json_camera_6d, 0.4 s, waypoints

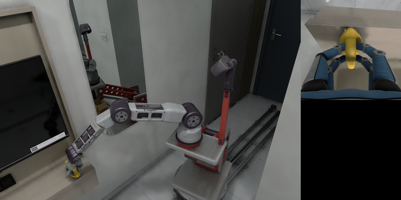R -512 462 1440, -27 61 75, -69 42 -59, 19, tips 18 -18 146, 18 18 146, -18 17 146, -18 -18 146. Base. Camera 1916, -8 -85 -52
{"arm": {"position": [-0.512, 0.462, 1.440], "rotation": [0.678, 0.669, -0.305, -0.685, 0.423, -0.593], "gripper": 0.019, "thumb": [0.018, -0.018, 0.146], "index": [0.018, 0.018, 0.146], "middle": [-0.018, 0.017, 0.146], "ring": [-0.018, -0.018, 0.146]}, "base": [0.000, 0.000, 0.000]}

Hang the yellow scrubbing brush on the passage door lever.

{"arm": {"position": [-0.503, 0.444, 1.421], "rotation": [0.672, 0.672, -0.310, -0.692, 0.421, -0.587], "gripper": 0.004, "thumb": [0.018, 0.010, 0.131], "index": [0.018, -0.021, 0.122], "middle": [-0.018, -0.021, 0.122], "ring": [-0.018, 0.020, 0.122]}, "base": [0.000, 0.000, 0.000]}
